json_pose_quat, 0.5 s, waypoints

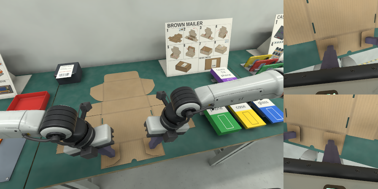R 328 -77 21, -1 26 -97, 7 -96 -26, 0. L 318 81 21, 2 -26 -97, 6 -96 26, 0. Base. Camera 147 -10 519, 67 -9 -74, -13 -99 0
{"right": {"position": [0.328, -0.077, 0.021], "rotation": [0.129, -0.991, -0.033, 0.002], "gripper": 0.000}, "left": {"position": [0.318, 0.081, 0.021], "rotation": [0.131, 0.991, 0.031, 0.006], "gripper": 0.000}, "base": [0.000, 0.000, 0.000]}

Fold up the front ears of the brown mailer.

{"right": {"position": [0.329, -0.088, 0.046], "rotation": [0.083, -0.996, -0.034, 0.003]}, "left": {"position": [0.316, 0.092, 0.047], "rotation": [0.083, 0.996, 0.032, 0.004]}}
